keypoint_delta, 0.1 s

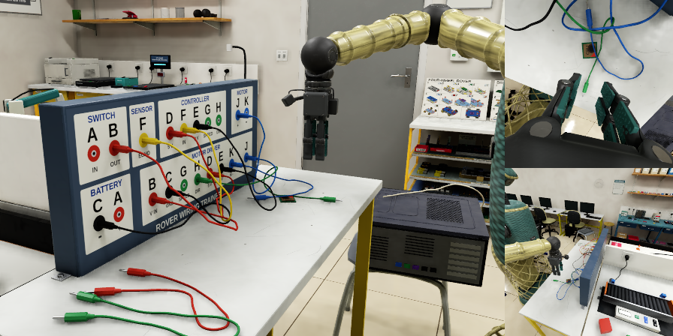R 159 252 1140, 1 100 0, 28 0 96, 38. Camera 1233, 0 25 97, 100 -1 0

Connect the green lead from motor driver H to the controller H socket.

R501546499498500501498501501
